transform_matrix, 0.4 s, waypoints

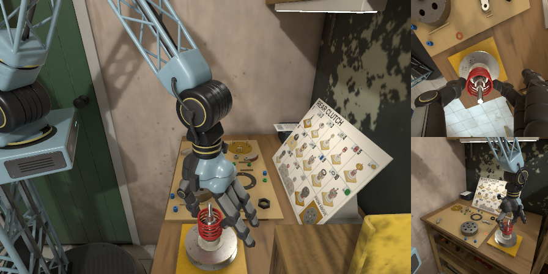R 487 -424 135, 1 0 -100, 64 -76 1, 54, tips 0 -40 176, 30 98 175, 0 37 178, -30 108 170. Camera 329 -831 570, 31 83 -46, 93 -37 -4
matrix: 0.765 0.644 0.010 0.487 0.644 -0.765 -0.004 -0.424 0.005 0.009 -1.000 0.135; gripper: 0.054; thumb: 0.000 -0.040 0.176; index: 0.030 0.098 0.175; middle: 0.000 0.037 0.178; ring: -0.030 0.108 0.170

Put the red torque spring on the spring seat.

matrix: 0.765 0.644 0.011 0.489 0.644 -0.765 -0.004 -0.424 0.006 0.010 -1.000 0.134; gripper: 0.039; thumb: 0.000 -0.028 0.174; index: 0.030 0.099 0.175; middle: 0.000 0.018 0.174; ring: -0.030 0.108 0.171
